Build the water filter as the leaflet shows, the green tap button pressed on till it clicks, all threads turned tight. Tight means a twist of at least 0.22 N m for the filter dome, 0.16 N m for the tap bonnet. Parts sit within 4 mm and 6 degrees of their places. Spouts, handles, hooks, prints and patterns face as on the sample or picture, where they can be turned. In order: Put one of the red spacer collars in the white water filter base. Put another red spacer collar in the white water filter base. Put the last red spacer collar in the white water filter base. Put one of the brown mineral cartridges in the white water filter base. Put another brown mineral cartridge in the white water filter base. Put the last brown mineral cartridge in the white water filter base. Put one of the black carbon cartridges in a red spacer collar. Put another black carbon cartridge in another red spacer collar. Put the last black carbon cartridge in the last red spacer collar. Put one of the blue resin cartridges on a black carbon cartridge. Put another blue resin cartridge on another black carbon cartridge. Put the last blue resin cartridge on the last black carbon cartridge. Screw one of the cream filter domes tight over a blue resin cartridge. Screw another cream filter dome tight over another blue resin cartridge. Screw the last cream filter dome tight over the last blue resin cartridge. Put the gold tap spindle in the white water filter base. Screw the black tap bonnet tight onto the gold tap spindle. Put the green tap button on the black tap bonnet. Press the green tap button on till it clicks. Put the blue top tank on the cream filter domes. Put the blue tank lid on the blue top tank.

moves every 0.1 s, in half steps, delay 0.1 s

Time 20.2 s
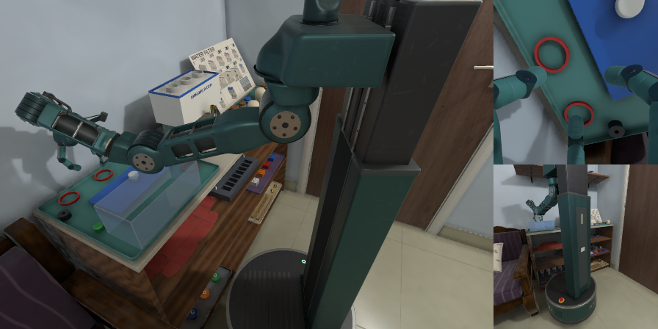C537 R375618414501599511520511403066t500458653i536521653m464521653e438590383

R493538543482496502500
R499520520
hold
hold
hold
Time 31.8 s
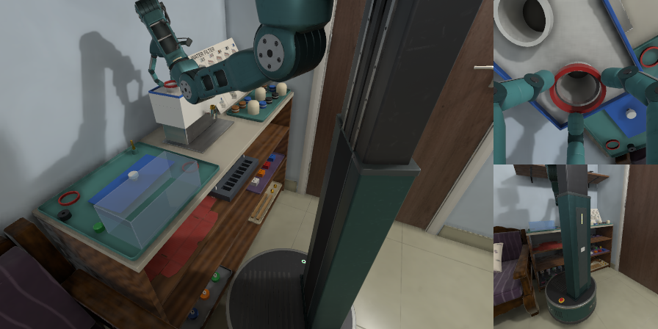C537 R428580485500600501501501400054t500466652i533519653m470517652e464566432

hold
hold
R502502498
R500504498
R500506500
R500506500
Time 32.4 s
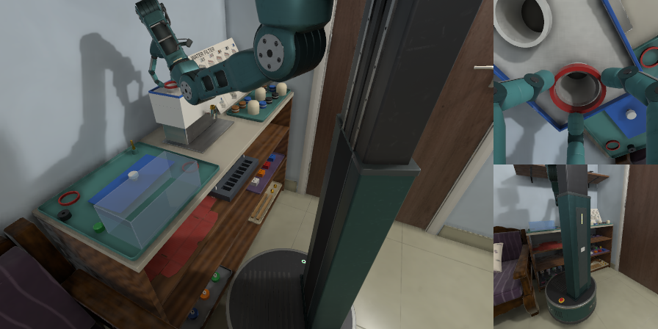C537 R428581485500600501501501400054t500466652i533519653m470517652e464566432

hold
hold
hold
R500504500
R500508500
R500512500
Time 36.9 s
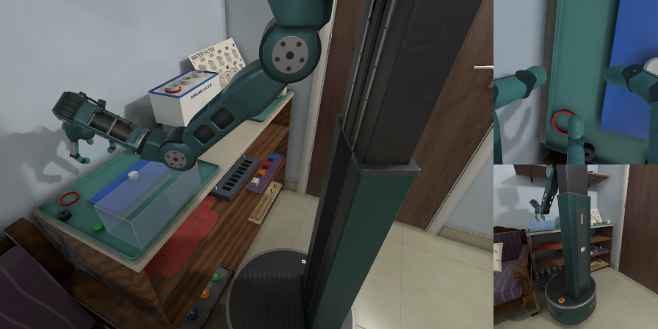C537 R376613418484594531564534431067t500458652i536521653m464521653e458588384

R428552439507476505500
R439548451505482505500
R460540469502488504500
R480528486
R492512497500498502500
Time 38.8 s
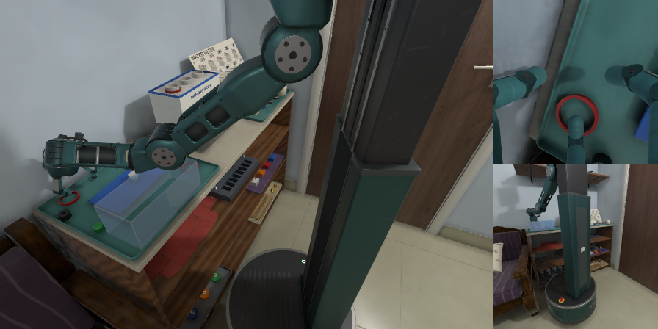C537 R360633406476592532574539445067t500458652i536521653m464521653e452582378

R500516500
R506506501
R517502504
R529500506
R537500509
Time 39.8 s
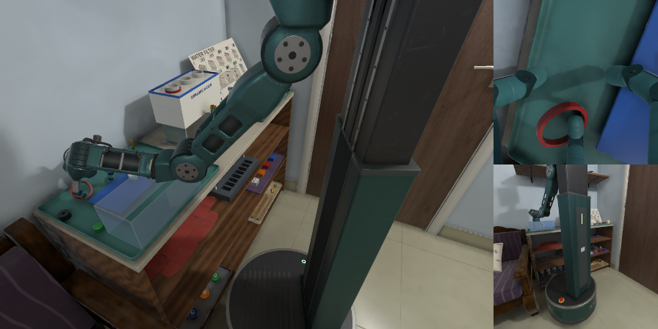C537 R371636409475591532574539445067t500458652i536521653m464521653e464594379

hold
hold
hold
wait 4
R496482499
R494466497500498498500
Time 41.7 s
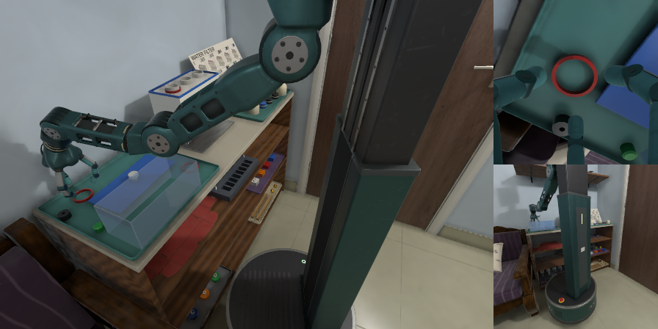C537 R366631399499600501593502463067t500458652i536521653m464521653e448577385

hold
hold
R500510502
R500522502
R500530502
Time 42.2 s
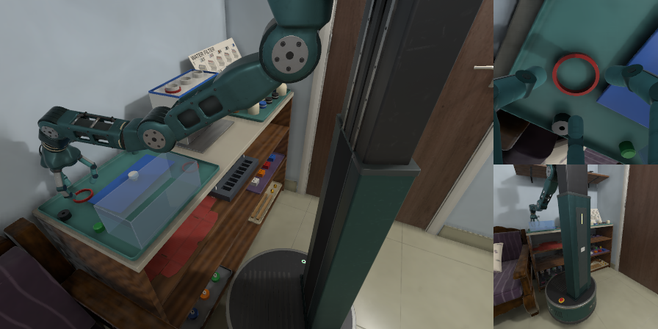C537 R365632399500600500593500464067t500458652i536521653m464521653e448575385

R500532502
R500528502
R500522500
R500512500
R500506500498500500500
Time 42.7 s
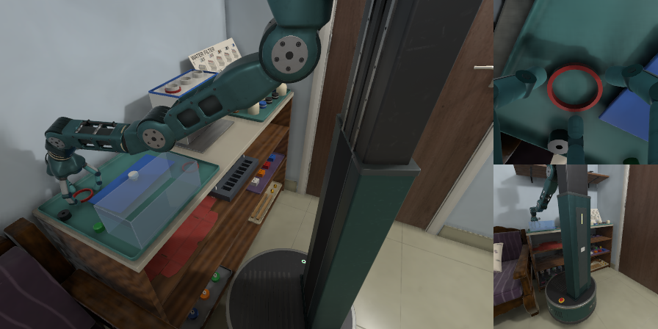C537 R366639399500600500593500464067t500458652i536521653m464521653e447575385

R500502500
hold
Rt500503500i497498500m503499500
Rt500505500i495497500m504497500
Rt500505500
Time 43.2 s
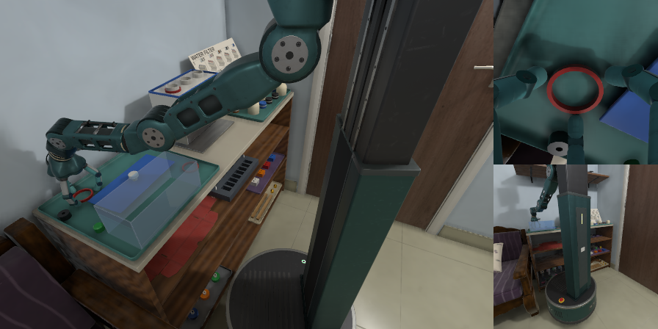C537 R366640399500600500593500464065t500459653i536521653m465520653e447575386

Rt500505500m505497500
Rt500505500i495497500m504497500
Rt500501500m501499500
Rt500499500
Rt500504499i495497499m505497499
Rt500508498i492496497m509495497
Rt500507498i492495497
R498498500
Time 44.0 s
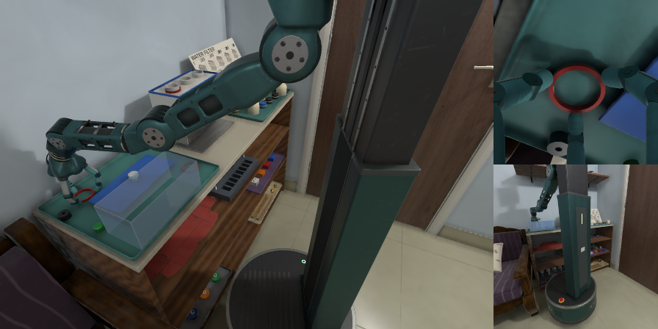C537 R366639399500600500593500464055t500465652i533519653m470517653e447575386

R500482500m507496498
R502460504500502500500
R515438520500506500500
R529422541502512500500
R544424559502516500500
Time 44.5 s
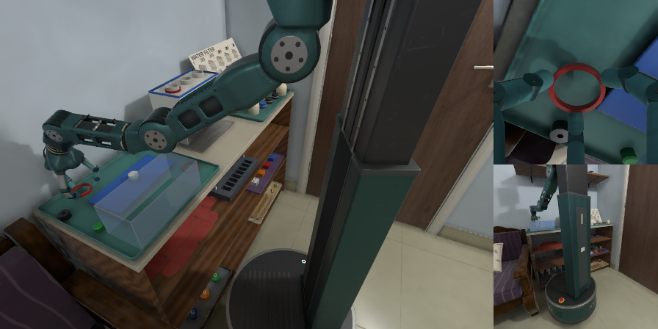C537 R367632401500600500592500462054t500465652i532519652m471517652e449577386

R552432572500520500500
R557440579500522498500
R557442581500524498500
R555440582502524498500
R555440580502522498500
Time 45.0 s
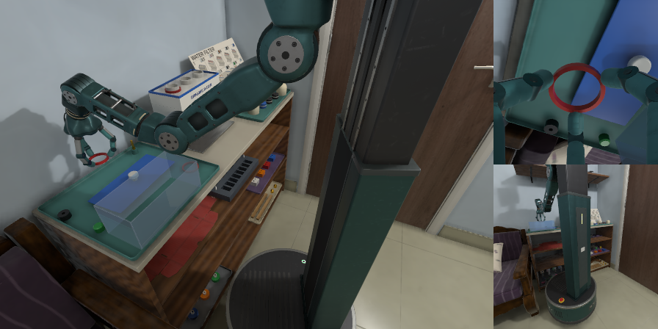C537 R380614419499600500584501446054t500465652i532519652m471517652e454582394

R553438580502522498500
R553438580500522498500
R553436580500522498500
R553438580502522498500
R555438580502522500500
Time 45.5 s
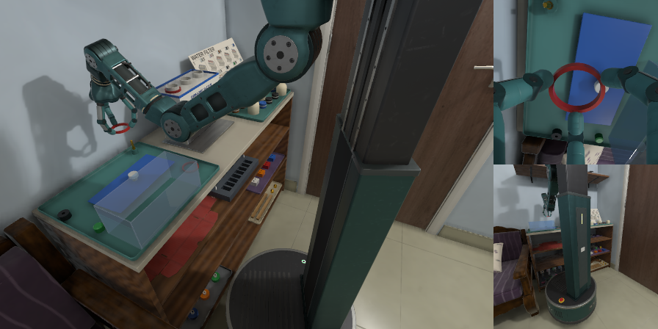C537 R394598440500600501572501430054t500465652i532519652m471517652e456579405

R555442580502522500500
R555444582500522498500
R557448585500524498500
R560456587500524498500
R560462589500524500500
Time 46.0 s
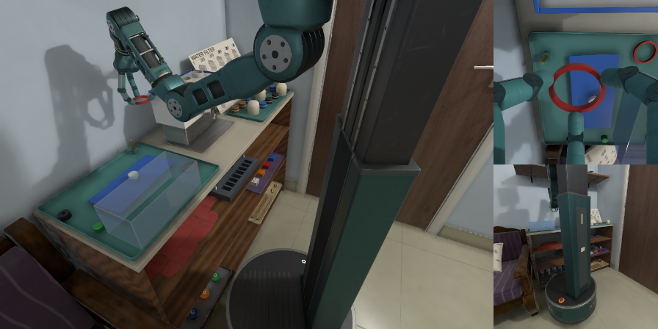C537 R409583461501600501556501417054t500465652i532519652m471517652e458571419

R560468589500522500500
R562476591500522500500
R562484593500522500500
R563492595500524500500m508497498
R562500591500522502500m508497498
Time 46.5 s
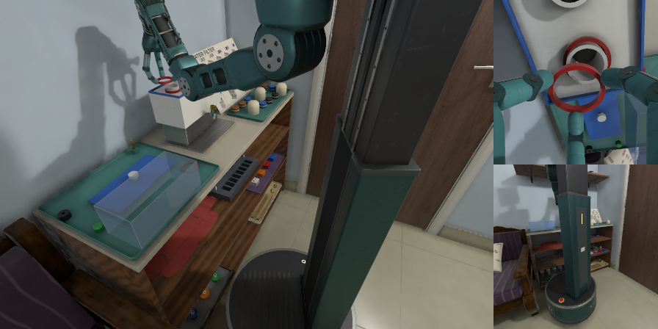C537 R425576485501600500537500407054t500465652i532519652m471517652e464563434

R557508583500520502500m508497498
R542516561500514500500m508497498
R525520537500510500500i493496499m508497498
R510514515m508497498
Rm508497498
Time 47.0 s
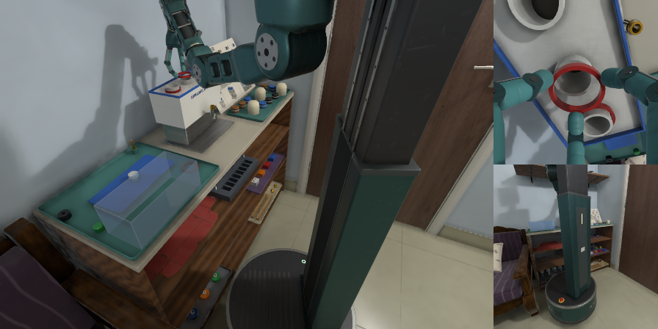C537 R437578504500600499522499402054t500465652i533519652m470517652e472559443

Rm508497498
Rm508497498
Rm508497498
R498504500m508497498
R496508501m508497498
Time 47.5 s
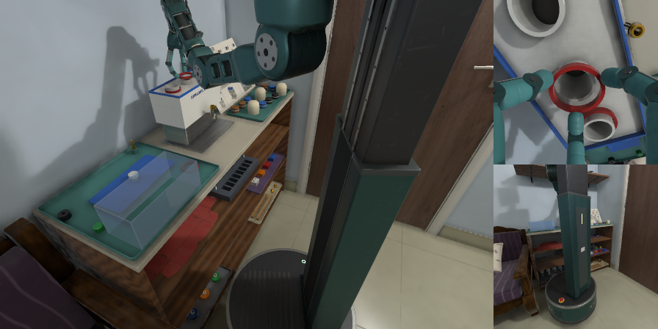C537 R438579504500600500522500402054t500465652i533519653m470517652e473559443

R496508499m508497498
R498506498i492495498m508497498
R500506500m508497498
Rm508497498
R500506500m508497498
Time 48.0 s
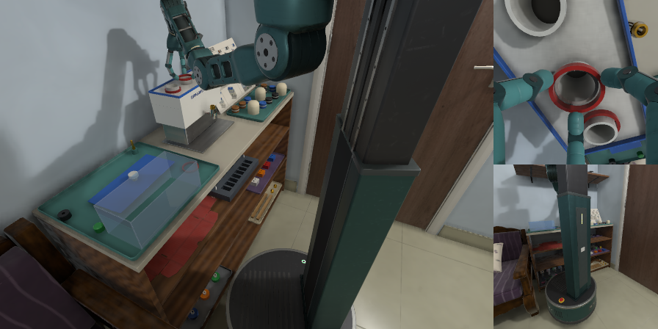C537 R437581504500600500522500402054t500465652i532519653m470517652e473560442

R500506500m508498498
Rm508498498
Rm508498498
Rm508498498
Rm508498498
R500500500m508498498
R500504500m508498498
R500508500m508498498
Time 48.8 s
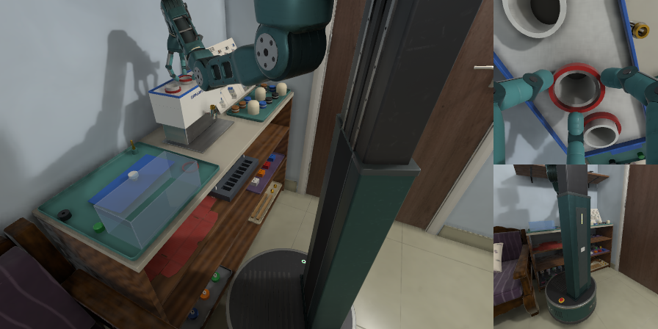C537 R437582504500600500522500402054t500465652i532519653m470517652e473561442

R500510500m508498498
R500512500m508498498
R500510498m508498498
R500508498m508498498
R500506500m508498498
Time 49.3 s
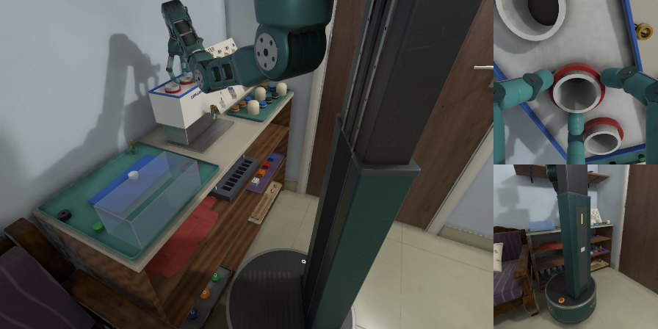C537 R437584504500600500522500402054t500465652i532519653m470517652e473562442

Rm508498498
R500502500m508498498
Rm508498498
Rm508498498
Rm508498498
Rt500504499i494496498m506498498
Rt500501500i498499500m502499500
Rt500499500i501500500m499500500
Rt500499500i501501500m499501500
Rt500498500i502501500m498501500
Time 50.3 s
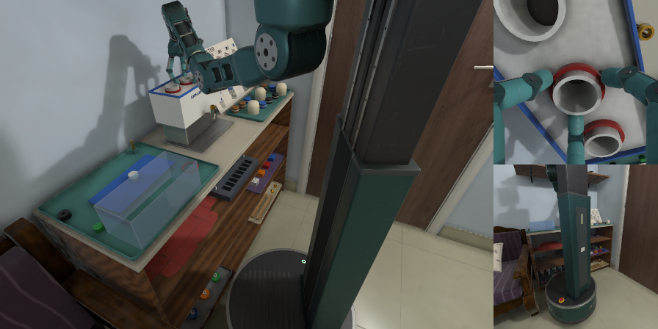C537 R437585504500600500522500402057t500464653i533519653m469518653e473563442

Rt500498500i502501500m498501500
Rt500495500i504502500m495503500
Ri502501500
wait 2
R502496500
R502482500
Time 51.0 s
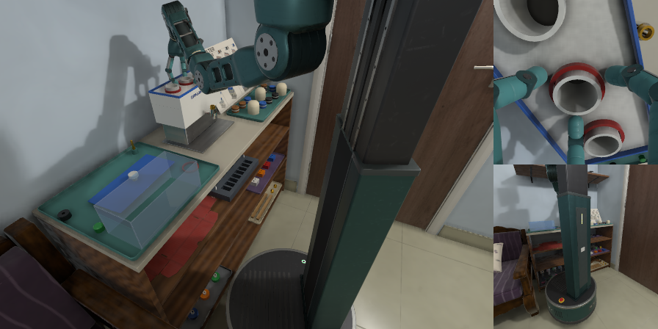C537 R437585504500600500522500402067t500459653i536521653m464521653e473563442

R499462496
R495448474502498502500
R488444451506494501500
R482466420508490503500
R477492400511488505500
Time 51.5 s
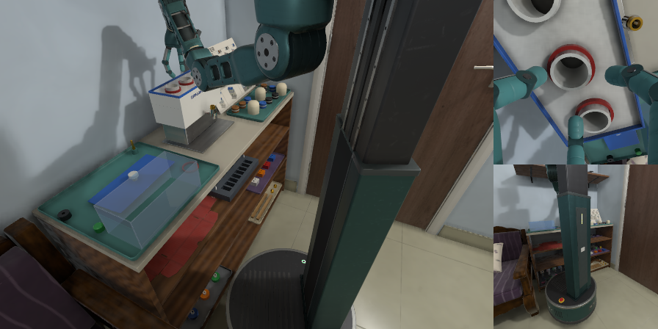C537 R436576499499600502524502403067t500459653i536521653m464521653e471561441

R476512390511486505500
R478520388510484503500
R480526390509484505500
R482532391509484505500
R484534391507482505500
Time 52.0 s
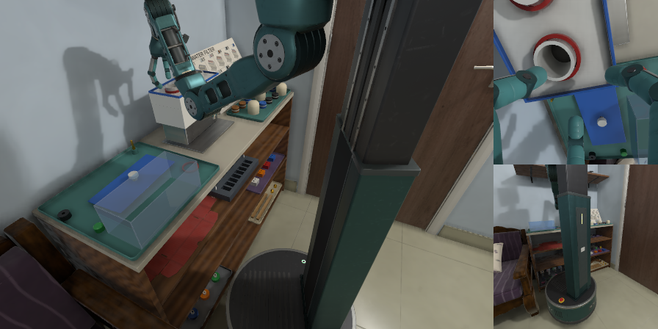C537 R430577472493599512535514407067t500459653i536521653m464521653e467578425

R486536393505482505500
R488538395505480505500
R490540394504480503500
R492538394502478502500
R496538394500476502500
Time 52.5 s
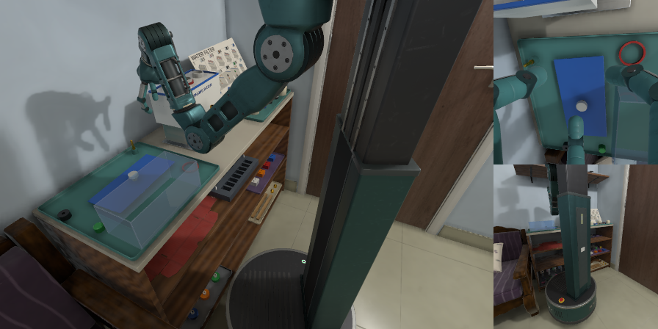C537 R426587444486598517550522416067t500459653i536521653m464521653e470593405

R500536393500474502500
R502534393500472500500
R502532393498472498500
R504532393498470498500
R506528392498470498500
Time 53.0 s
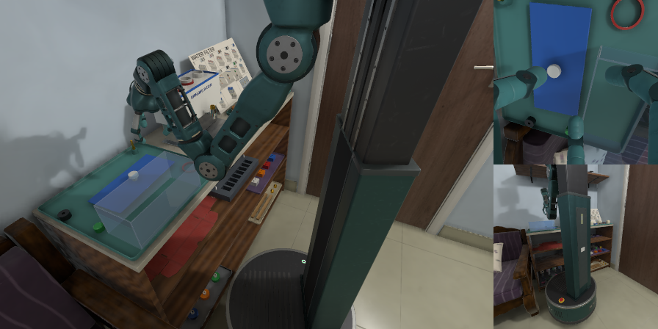C537 R426596416481597514568523430067t500459653i536521653m464521653e477603388

R510526392498468496500
R512522392498468496500
R512522392499466496500
R512520392499466496500
R514518389499466494500
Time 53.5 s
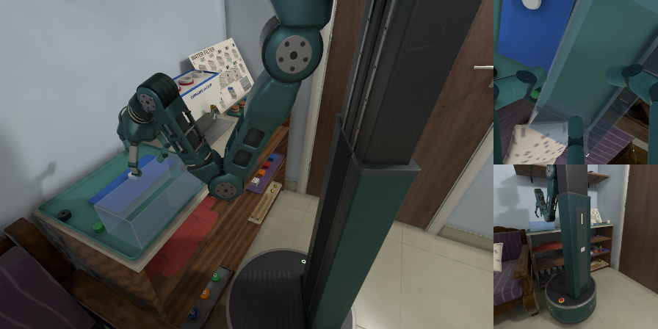C537 R428603387481598508585521452067t500459653i536521653m464521653e486608376

R514518389497466492500
R514518391499464490500
R515520393498464488500
R513522394498464488500
R511526396498466484500
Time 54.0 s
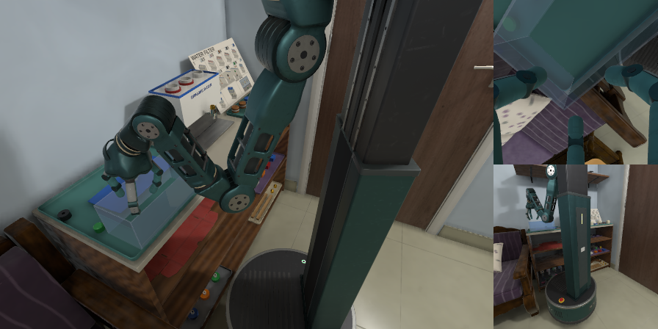C537 R432608358487599503597514482067t500459653i536521653m464521653e490609366

R511528398498466482500
R510530404499468478500
R508530408499470476500
R507528412501472476500
R508524418503474475500
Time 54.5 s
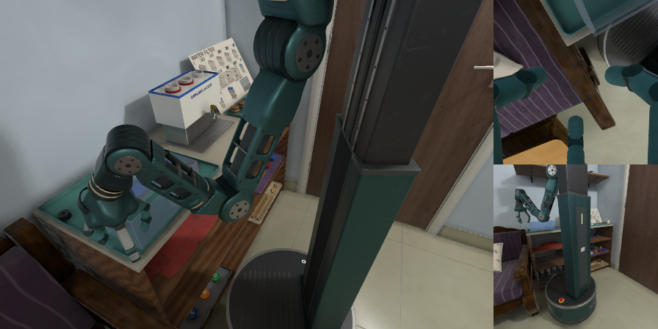C537 R436615332504600501599496511067t500459653i536521653m464521653e488606357

R506518435503478479500
R504512453502484484500
R503504475501492492500
hold
hold
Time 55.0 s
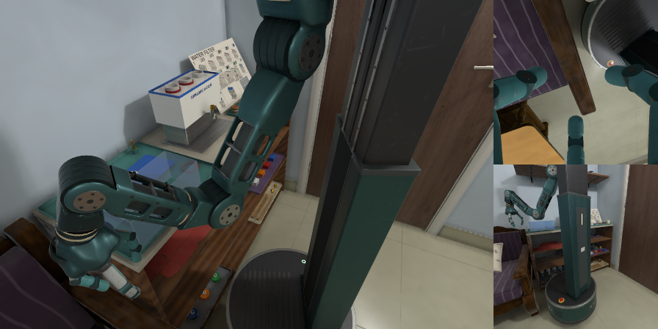C537 R437619317520598507594479528067t500459653i536521653m464521653e483601349

R500500502
hold
R500490500e500490500
R500472500e500472500
R500458500e498458500
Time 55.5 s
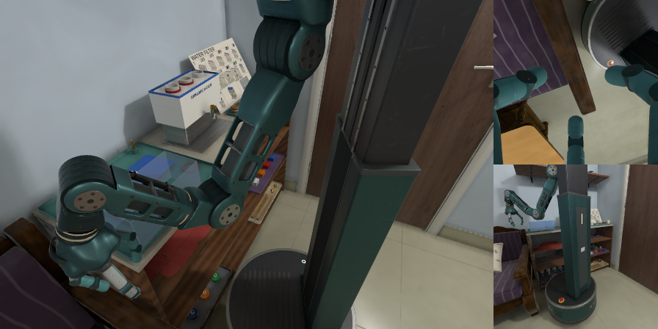C537 R438619317520598506594479528067t500459653i536521653m464521653e483601349

R500454500e498454500
R500458502e500456500
R500470500e502466502
hold
hold
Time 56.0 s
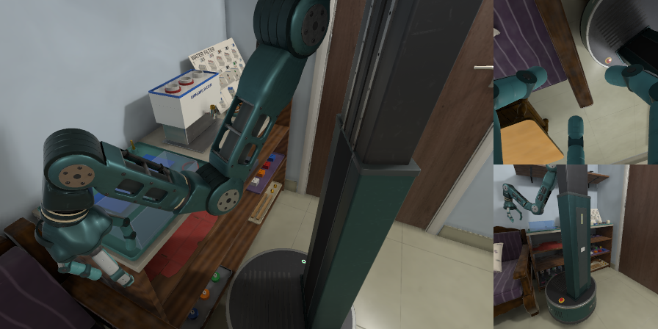C537 R438608317520598506594479528067t500459653i536521653m464521653e483590349

hold
hold
hold
B500500501
B500500506
B500500515
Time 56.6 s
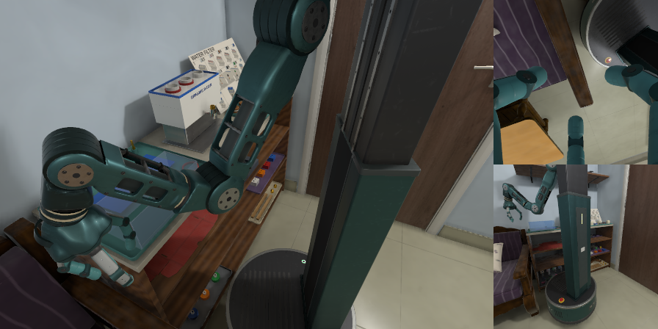C537 R438608317520598506594479528067t500459653i536521653m464521653e483590349

B500500526
B500500535
B500500544
B500500552
R502500500 B500500560
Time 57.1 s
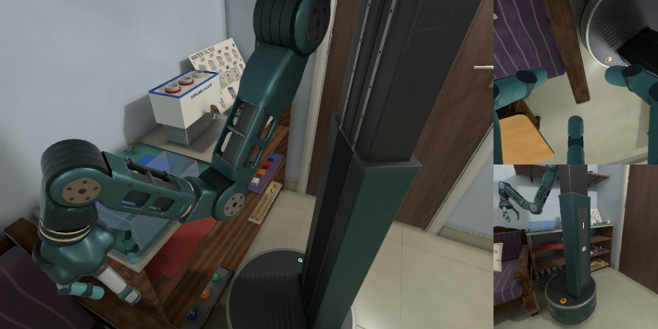C537 R444608307519598508591479537067t500459653i536521653m464521653e486590344

B500500566
R502500498 B500500572
R502500498500498500500 B500500576
B500500580
B500500583
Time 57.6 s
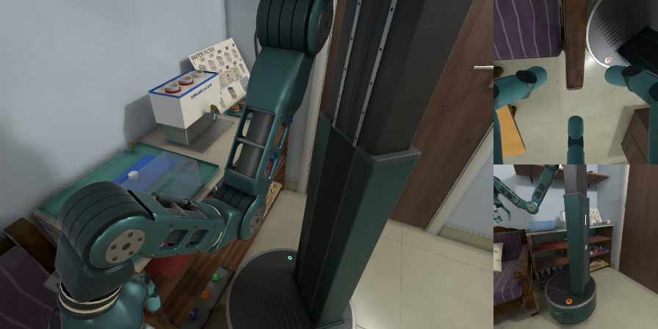C537 R464608286516598513579479558067t500459653i536521653m464521653e496590332

B500500585
B500500585
B500500584
B500500582
B500500578
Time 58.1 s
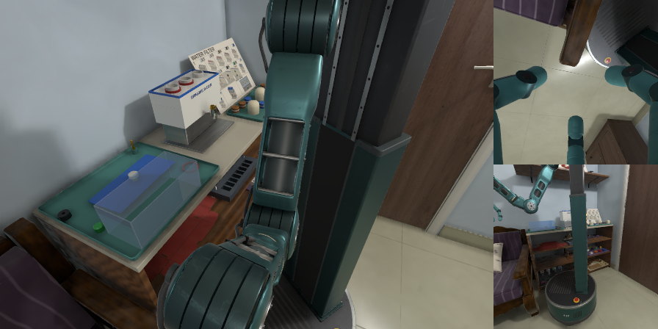C537 R495608267512598517557479579067t500459653i536521653m464521653e511590321

B500500574
B500500568
B500500562
R498498500 B500500555
B500500547
